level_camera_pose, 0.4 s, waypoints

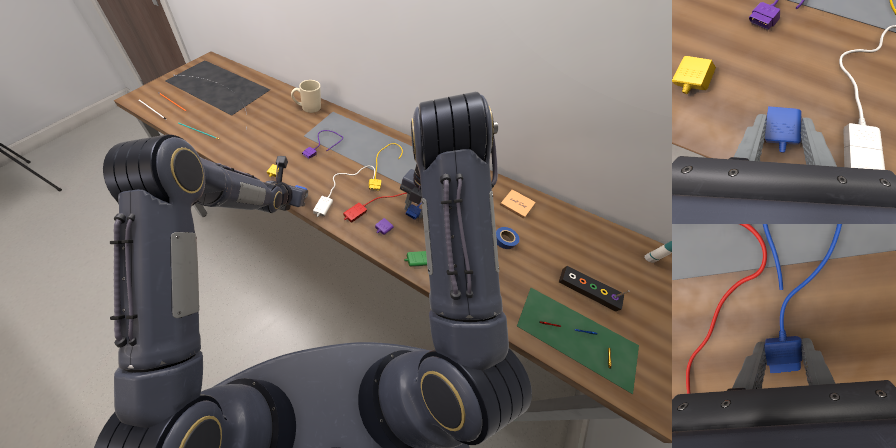R 235 691 529, 0 100 -1, 79 0 -61, 38. L -118 690 599, 24 70 68, 94 0 -34, 38. Camera 710, 0 82 57, 100 0 0
R559673382500600499579500439038 L471673400524570568594500466038

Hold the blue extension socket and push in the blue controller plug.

R555650384500600505580503440027 L472668394533570564589500454027
